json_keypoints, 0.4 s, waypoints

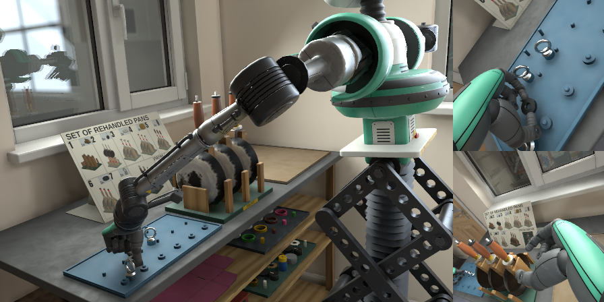R 390 -182 383, 1 88 -47, 100 -2 0, 21, tips 14 22 125, 15 72 126, 6 43 74, -10 40 66, -22 39 59. L 408 566 19, 1 1 -100, -91 42 -1, 13, tips 18 -27 106, 18 -66 108, 7 -44 64, -10 -41 57, -21 -41 52. Base. Camera -274 1145 490, 55 -80 -25, -83 -56 -6
{"right": {"points": [387.9, -287.4, 440.1, 369.1, -181.5, 383.2, 410.1, -182.1, 383.2], "thumb": [14.3, 21.6, 124.9], "index": [15.5, 71.8, 125.9], "middle": [6.2, 43.2, 73.7], "ring": [-9.8, 40.3, 65.7], "little": [-21.5, 38.8, 59.2]}, "left": {"points": [406.9, 564.8, 138.8, 393.1, 572.3, 18.7, 422.8, 558.8, 18.9], "thumb": [18.0, -27.3, 106.3], "index": [17.7, -65.6, 107.7], "middle": [6.5, -44.1, 63.8], "ring": [-9.6, -40.9, 57.2], "little": [-21.5, -40.6, 51.8]}, "base": [0.0, 0.0, 0.000]}

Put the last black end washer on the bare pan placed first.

{"right": {"points": [387.6, -288.3, 440.2, 368.9, -182.3, 383.3, 409.9, -182.9, 383.3], "thumb": [14.5, 21.8, 124.9], "index": [15.4, 71.6, 125.8], "middle": [6.1, 43.3, 73.9], "ring": [-9.9, 40.0, 65.5], "little": [-21.4, 39.6, 59.0]}, "left": {"points": [417.0, 509.9, 214.3, 409.9, 517.1, 94.3, 425.3, 504.3, 94.3], "thumb": [17.9, -30.4, 104.8], "index": [18.4, -60.2, 105.9], "middle": [6.5, -45.1, 62.5], "ring": [-10.4, -42.7, 55.9], "little": [-21.4, -41.5, 51.2]}, "base": [0.0, -0.2, 0.000]}
